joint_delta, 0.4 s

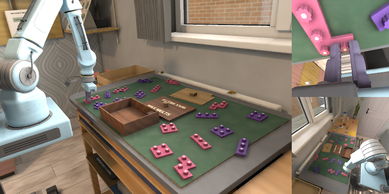R joints -32 38 -9 139 35 17 -15, 340 142 29, -15 1 -99, -6 -100 0, 12. Torso joints 509. Base. Camera 17 -918 431, 49 79 -37, 83 -55 -8

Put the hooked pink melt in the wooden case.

R491456397461399619462497 B500500500
